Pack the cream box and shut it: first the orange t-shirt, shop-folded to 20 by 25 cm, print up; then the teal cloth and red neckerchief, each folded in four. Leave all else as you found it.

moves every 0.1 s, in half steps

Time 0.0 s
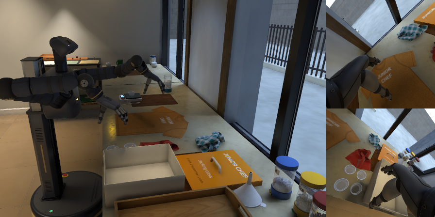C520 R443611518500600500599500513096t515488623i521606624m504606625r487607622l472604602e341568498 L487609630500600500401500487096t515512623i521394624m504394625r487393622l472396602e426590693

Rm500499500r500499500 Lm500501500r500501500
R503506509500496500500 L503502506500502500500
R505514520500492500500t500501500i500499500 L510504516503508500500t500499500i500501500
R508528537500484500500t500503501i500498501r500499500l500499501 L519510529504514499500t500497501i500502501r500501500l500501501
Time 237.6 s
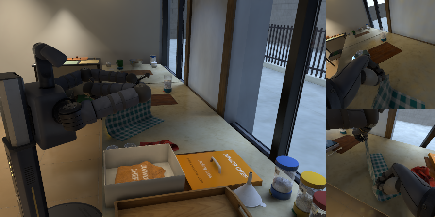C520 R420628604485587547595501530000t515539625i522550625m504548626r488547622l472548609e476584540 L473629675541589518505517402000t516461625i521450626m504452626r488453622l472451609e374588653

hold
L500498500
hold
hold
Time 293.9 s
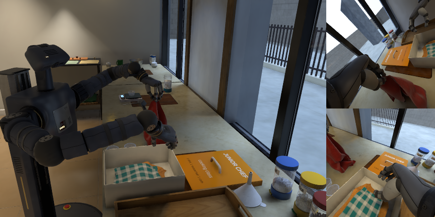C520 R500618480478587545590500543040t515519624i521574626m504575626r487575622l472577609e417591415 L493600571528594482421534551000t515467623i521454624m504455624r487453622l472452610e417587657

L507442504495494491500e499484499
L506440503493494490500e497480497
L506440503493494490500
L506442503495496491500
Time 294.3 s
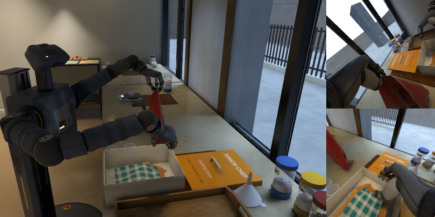C520 R500618480478587545590500543040t515519624i521574626m504575626r487575622l472577609e417591415 L494589572535591479421541547000t515467623i521454624m504455624r487453622l472452610e417584657

L504442502495496491500
R500500500 L503440503495494491500
L503442503495494491500
L503440503496494490500
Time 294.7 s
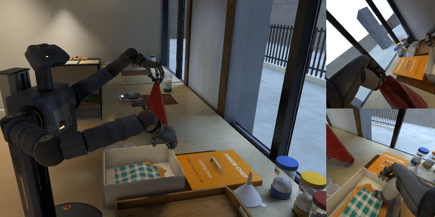C520 R500618480478587545590500543040t515519624i521574626m504575626r487575622l472577609e417591415 L496575573542588477423548541000t515467623i522454624m504455624r487453622l472452610e418581655

L503440503497494491500
L503442503497494491500
L501442501495494491500
L503440503495494491500e500476492
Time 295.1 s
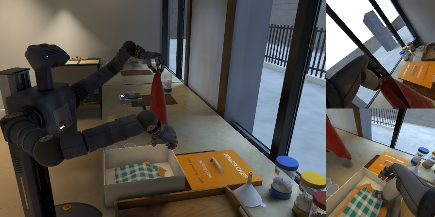C520 R500618480478587545590500543040t515519624i521574626m504575626r487575622l472577609e417591415 L497562573549584477424554536000t515467623i522454624m504455624r487453622l472452610e420577654

L503440503496494490500
L501442501496496490500
L499446501496496493500
L500452503497496494500
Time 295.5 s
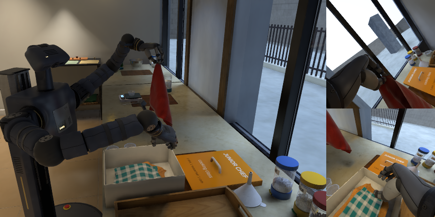C520 R500618480478587545590500543040t515519624i521574626m504575626r487575622l472577609e417591415 L497550574554580476426559532000t515467623i522454624m504455624r487453622l472452610e420572651

L500462503497496494500
L500474500497496494500
L500486500
hold
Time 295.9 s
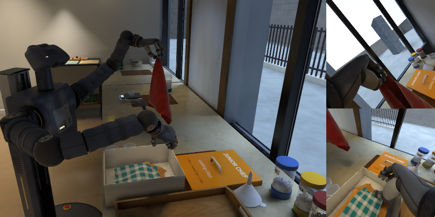C520 R500618480478587545590500543040t515519624i521574626m504575626r487575622l472577609e417591415 L497545574557579476427562530000t515467623i522454624m504455624r487453622l472452610e421570650

hold
hold
hold
hold
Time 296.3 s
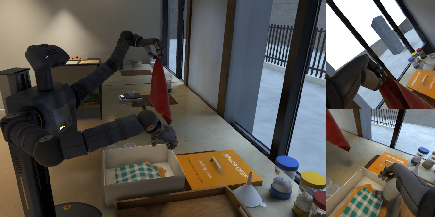C520 R500618480478587545590500543040t515519624i521574626m504575626r487575622l472577609e417591415 L497545574557578476427562530000t515467623i522454624m504455624r487453622l472452610e421570650

hold
hold
hold
hold
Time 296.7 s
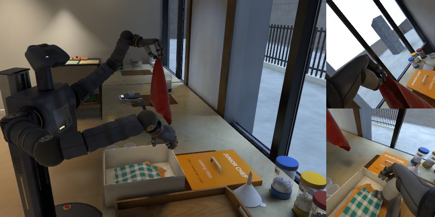C520 R500618480478587545590500543040t515519624i521574626m504575626r487575622l472577609e417591415 L497545574557578476427562530000t515467623i522454624m504455624r487453622l472452610e421570650

hold
hold
hold
hold
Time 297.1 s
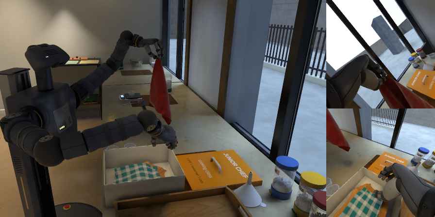C520 R500618480478587545590500543040t515519624i521574626m504575626r487575622l472577609e417591415 L497545574557578476427562530000t515467623i522454624m504455624r487453622l472452610e421570650

hold
hold
hold
hold
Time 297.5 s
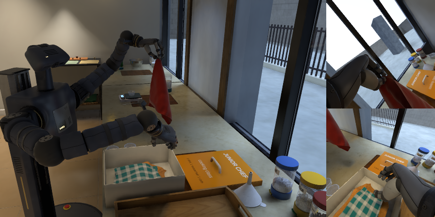C520 R500618480478587545590500543040t515519624i521574626m504575626r487575622l472577609e417591415 L497545574557578476427562530000t515467623i522454624m504455624r487453622l472452610e421570650

hold
hold
hold
hold
hold
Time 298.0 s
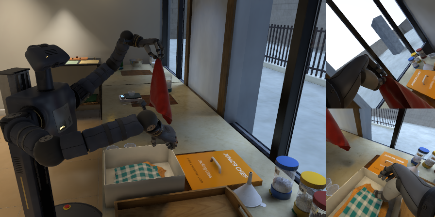C520 R500618480478587545590500543040t515519624i521574626m504575626r487575622l472577609e417591415 L497545574557578476427562530000t515467623i522454624m504455624r487453622l472452610e421570650

L500500506497498503500
L500502514494494503500
L499506523490492504500
L499508528487490507500
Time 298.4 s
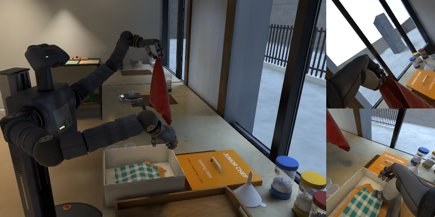C520 R500618480478587545590500543040t515519624i521574626m504575626r487575622l472577609e417591415 L497546577556579474425561523000t515467623i522454624m504455624r487453622l472452610e420571651

L499510534483486508500
L499510537481484509500
L499510537481484509500
L499510537483484508500
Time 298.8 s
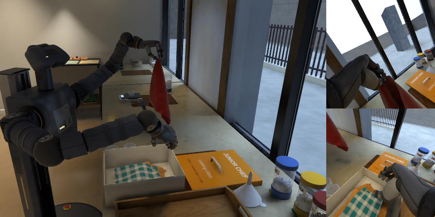C520 R500618480478587545590500543040t515519624i521574626m504575626r487575622l472577609e417591415 L497548584554579470419559508000t515467623i522454624m504455624r487453622l472452610e417575654

L499510537483486508500
L499510540481486509500e481512512
L499510540481484509500
L498510538481484509500
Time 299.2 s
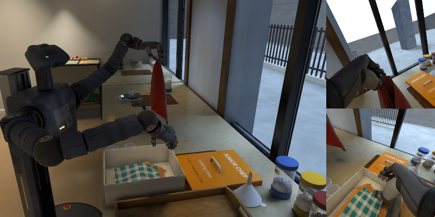C520 R500618480478587545590500543040t515519624i521574626m504575626r487575622l472577609e417591415 L497550593553577465416553489000t515467623i522454624m504455624r487453622l472452610e414578657

L499510537484484510500
L501510538483484508500
L499510537481484509500
L499512537481484509500
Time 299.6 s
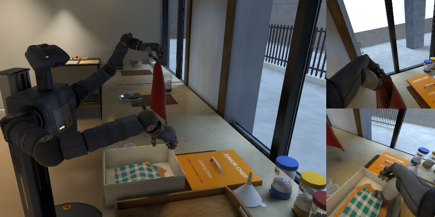C520 R500618480478587545590500543040t515519624i521574626m504575626r487575622l472577609e417591415 L497553601552576461415544473000t515467623i522454624m504455624r487453622l472452610e412582658

L499510537481484509500
L499510537481486509500
L498510538483486508500
L498510538483484508500
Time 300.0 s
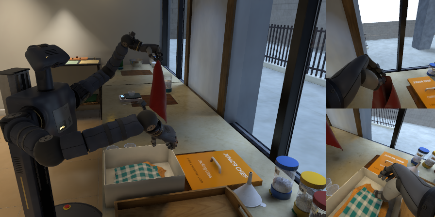C520 R500618480478587545590500543040t515519624i521574626m504575626r487575622l472577609e417591415 L497555609552573456416534458000t515467623i522454624m504455624r487453622l472452610e410585660

L498510538481484509500
L499512537481484509500
L499510534484486510500
L499508531486488508500
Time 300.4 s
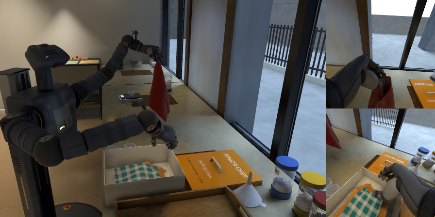C520 R500618480478587545590500543040t515519624i521574626m504575626r487575622l472577609e417591415 L496557616552571453419523446000t515467623i522454624m504455624r487453622l472452610e408587661

L499506523489490505500
L500504517493492504500
L500502508
hold
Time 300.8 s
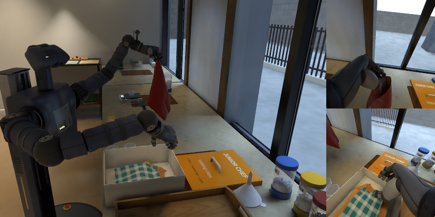C520 R500618480478587545590500543040t515519624i521574626m504575626r487575622l472577609e417591415 L496558619552570451422517440000t515467623i522454624m504455624r487453622l472452610e407588661

L499500499500500500500
hold
hold
hold
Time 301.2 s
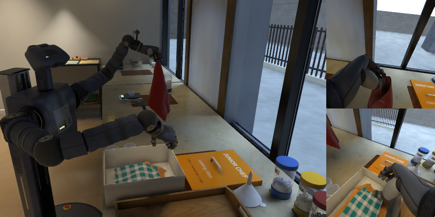C520 R500618480478587545590500543040t515519624i521574626m504575626r487575622l472577609e417591415 L496558619552570451422517440000t515467623i522454624m504455624r487453622l472452610e407588661

hold
hold
hold
hold
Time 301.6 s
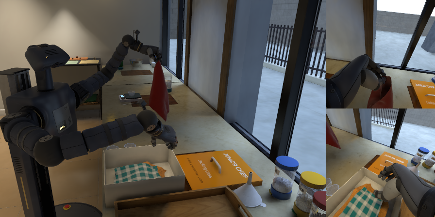C520 R500618480478587545590500543040t515519624i521574626m504575626r487575622l472577609e417591415 L496558619552570451422517440000t515467623i522454624m504455624r487453622l472452610e407588661

hold
hold
hold
hold
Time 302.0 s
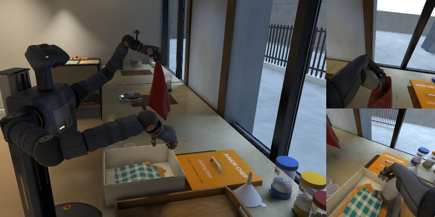C520 R500618480478587545590500543040t515519624i521574626m504575626r487575622l472577609e417591415 L496558619552570451422517440000t515467623i522454624m504455624r487453622l472452610e407588661

hold
hold
hold
hold
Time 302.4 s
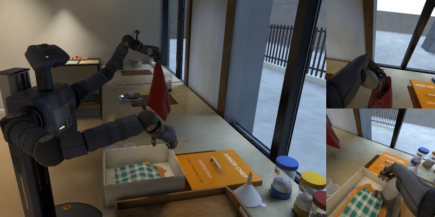C520 R500618480478587545590500543040t515519624i521574626m504575626r487575622l472577609e417591415 L496558619552570452422517440000t515467623i522454624m504455624r487453622l472452610e407588661

hold
hold
hold
hold
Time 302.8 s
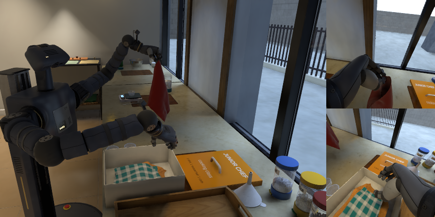C520 R500618480478587545590500543040t515519624i521574626m504575626r487575622l472577609e417591415 L496558619552570452422517440000t515467623i522454624m504455624r487453622l472452610e407588661

hold
hold
hold
hold
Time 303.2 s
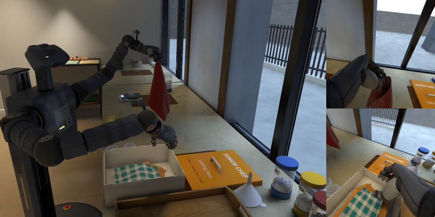C520 R500618480478587545590500543040t515519624i521574626m504575626r487575622l472577609e417591415 L496558619552570451422517440000t515467623i522454624m504455624r487453622l472452610e407588661

hold
hold
hold
hold
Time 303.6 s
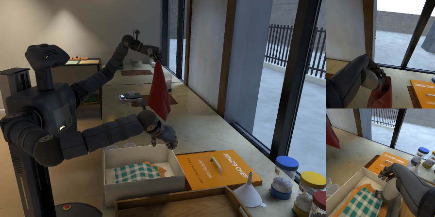C520 R500618480478587545590500543040t515519624i521574626m504575626r487575622l472577609e417591415 L496558619552570451422517440000t515467623i522454624m504455624r487453622l472452610e407588661

hold
hold
hold
hold
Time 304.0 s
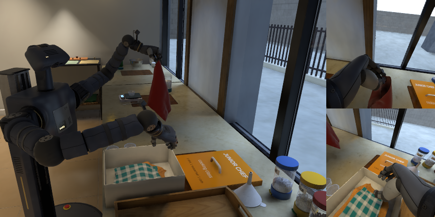C520 R500618480478587545590500543040t515519624i521574626m504575626r487575622l472577609e417591415 L496558619552570451422517440000t515467623i522454624m504455624r487453622l472452610e407588661

hold
hold
hold
hold
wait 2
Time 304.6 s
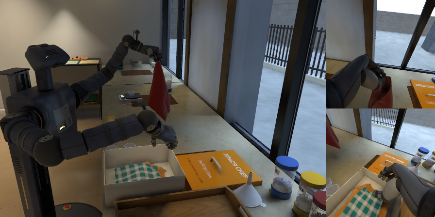C520 R500618480478587545590500543040t515519624i521574626m504575626r487575622l472577609e417591415 L496558619552570451422517440000t515467623i522454624m504455624r487453622l472452610e407588661

hold
hold
hold
hold
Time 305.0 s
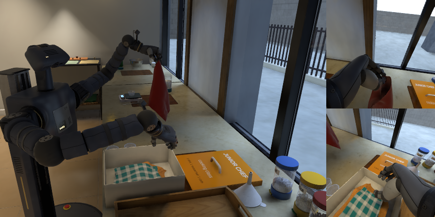C520 R500618480478587545590500543040t515519624i521574626m504575626r487575622l472577609e417591415 L496558619552570452422517440000t515467623i522454624m504455624r487453622l472452610e407588661

hold
hold
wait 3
R499500499 L501500499
B500500502
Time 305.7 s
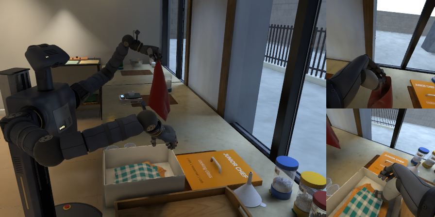C520 R500618480478587545590500543040t515519624i521574626m504575626r487575622l472577609e417591415 L496558619552570451422517440000t515467623i522454624m504455624r487453622l472452610e407588661

R499500496 L503500497 B500500503
R499500496 L502498496499502499500 B500500505
R497500494500502500500 L503500494 B500500506
R496500493 L504500493500502500500 B500500507
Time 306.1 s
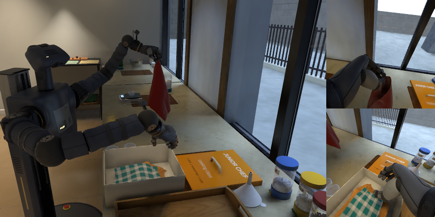C520 R500618481478587545590500543040t515519624i521574626m504575626r487575622l472577609e418591416 L496558620553569451422517440000t515467623i522454624m504455624r487453622l472452610e406588662

R496498490500502500500 L506500489 B500500508
R495498486500502500500 L506498486500502500500 B500500510
R495500483500504500500 L507498485500504500500 B500500511
R493500481500504500500 L512500483500504500500 B500500512
